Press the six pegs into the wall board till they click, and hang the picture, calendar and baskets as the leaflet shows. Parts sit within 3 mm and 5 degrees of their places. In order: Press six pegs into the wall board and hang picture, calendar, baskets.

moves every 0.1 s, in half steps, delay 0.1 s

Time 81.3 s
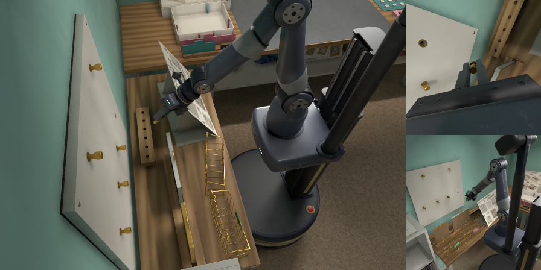C555 R460711419427568493550561562016e558607428

R522460499485510531500
R506468496483508529500
R496476496483508529500
R486484493483508529500
R476492491483510529500
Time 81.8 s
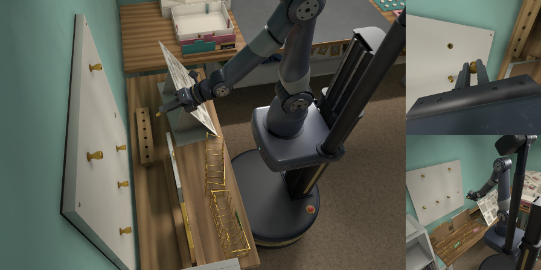C555 R462703418410543491534581547016e560607428

R464496491483510529500
R458500490483508531500
R452500492485508533500
R450498492487508533500
R448496492487506531500
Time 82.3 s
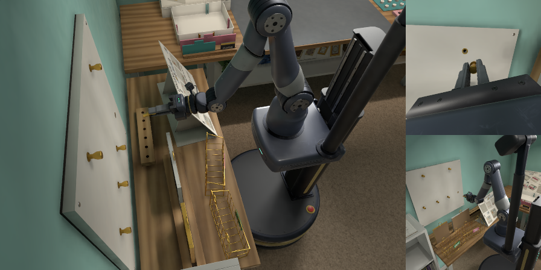C555 R450703415401514495512594532016e538615423

R442494492489506532500
R442494492491504526500
R448496490495502514500
R464496493
R486496497
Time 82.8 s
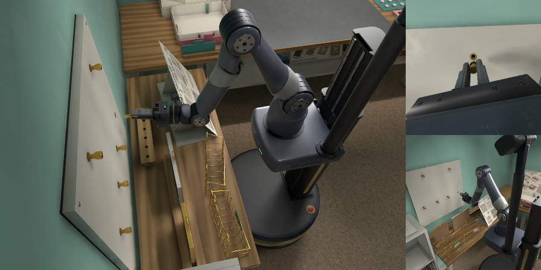C555 R436702412400496497495597526016e524625419

hold
hold
hold
R492498508
R481494515
R480496511
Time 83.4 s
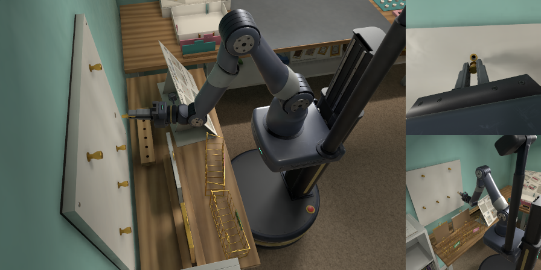C555 R434702413400496497495596526016e523625421

R484498503
R486500497
R486498497
R484498497
R482498497
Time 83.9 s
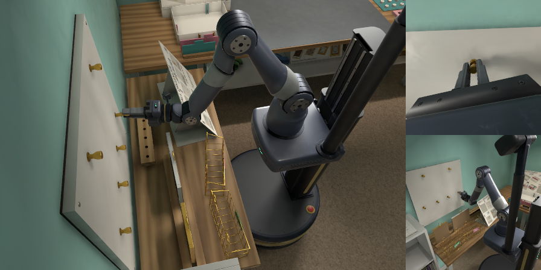C555 R429701414400496497495596526016e522626421

R480498497
R476498495
R476498495
R472498495
R478498497
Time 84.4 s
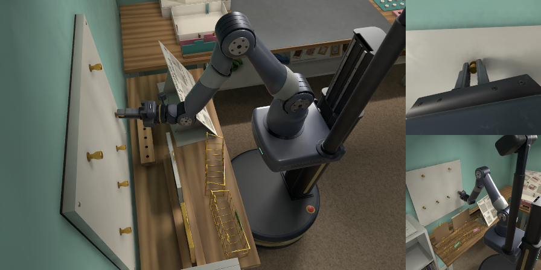C555 R425701413400496497496597526017e520628420

R486498499
R494498500
R502498502
R504498502
hold
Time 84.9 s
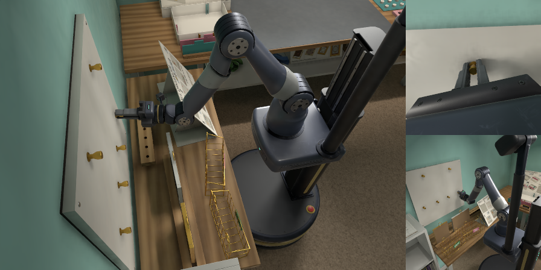C555 R424701413400496497495596526016e520628420

R504498502
hold
R504498502500500502516
R502498502
R506498502
R528500507
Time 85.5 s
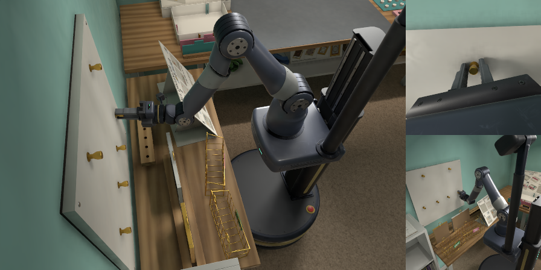C555 R425701413400495497495596526032e520628420

R554500512498500498500
R577502515494500490500
R589506516491498482500
R580510511487498475500
R566512507485498469503
